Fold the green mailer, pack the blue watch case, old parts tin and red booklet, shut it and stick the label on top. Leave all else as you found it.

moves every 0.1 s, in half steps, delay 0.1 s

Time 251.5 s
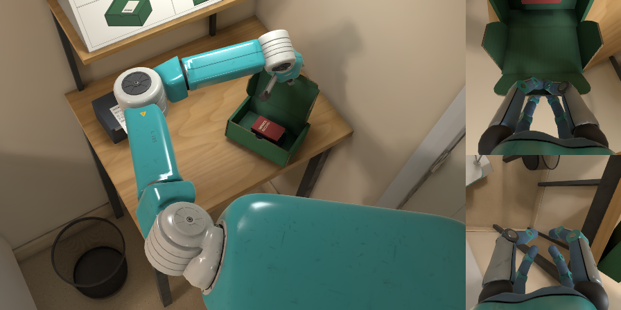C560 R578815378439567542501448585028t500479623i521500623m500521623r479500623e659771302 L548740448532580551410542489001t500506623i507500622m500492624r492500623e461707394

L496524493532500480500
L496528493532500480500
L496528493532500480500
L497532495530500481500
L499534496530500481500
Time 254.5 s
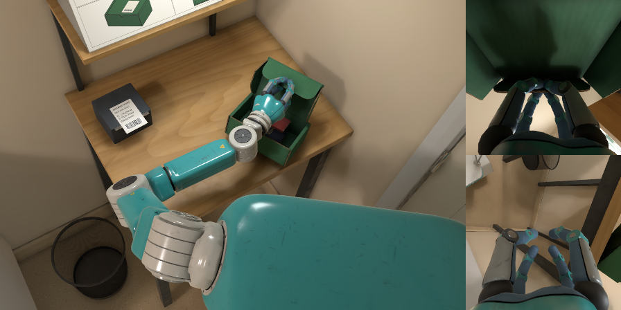C560 R578815378439567542501448585028t500479623i521500623m500521623r479500623e659772302 L549754449553498585441570539002t500507624i508500623m500492624r492500623e458757365

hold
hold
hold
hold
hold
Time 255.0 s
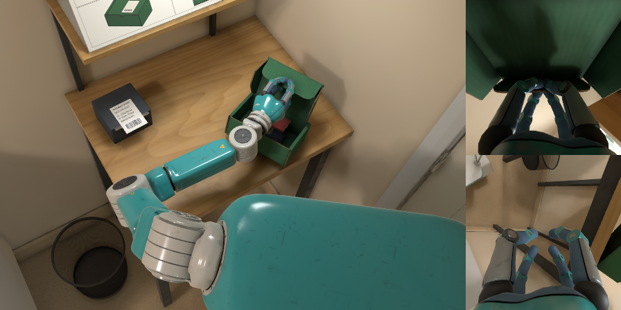C560 R578815378439567542501448585028t500479623i521500623m500521623r479500623e659772302 L549754449553498585441570539002t500507624i508500623m500492624r492500623e458757365

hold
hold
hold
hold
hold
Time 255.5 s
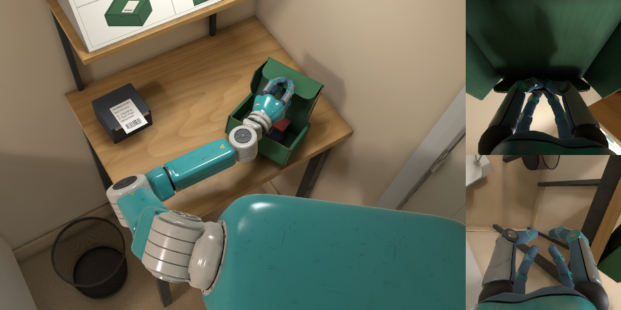C560 R578815378439567542501448585028t500479623i521500623m500521623r479500623e659772302 L549754449553498585441570539002t500507624i508500623m500492624r492500623e458757365

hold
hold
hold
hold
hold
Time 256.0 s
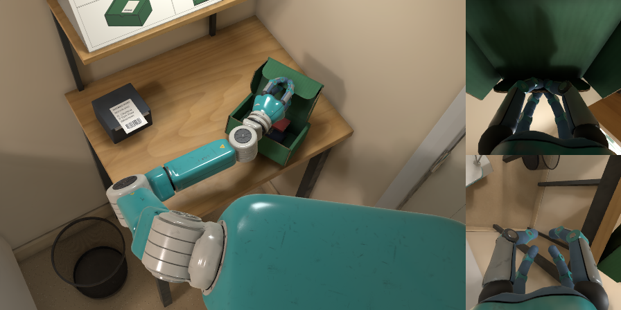C560 R578815378439567542501448585028t500479623i521500623m500521623r479500623e659772302 L549754449553498585441570539002t500507624i508500623m500492624r492500623e458757365

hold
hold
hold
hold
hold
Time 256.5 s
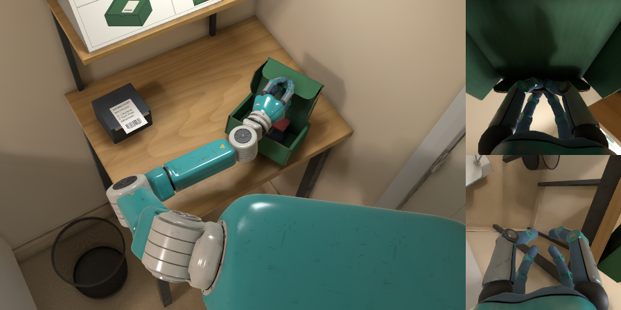C560 R578815378439567542501448585028t500479623i521500623m500521623r479500623e659772302 L549754449553498585441570539002t500507624i508500623m500492624r492500623e458757365

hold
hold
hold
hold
L495522495
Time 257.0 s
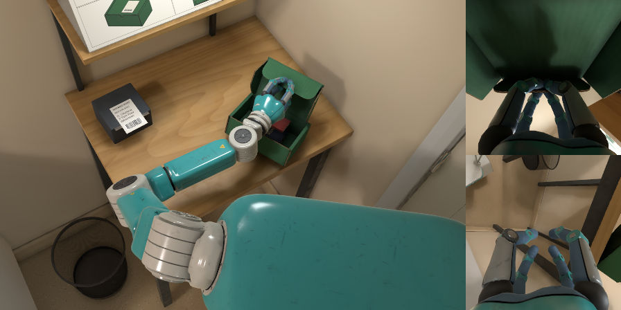C560 R578815378439567542501448585028t500479623i521500623m500521623r479500623e659772302 L549754449553498585441570539002t500507624i508500623m500492624r492500623e458757365

L494520493
L491512486
L484504477495500503500
L482498473
L484494473496500501500
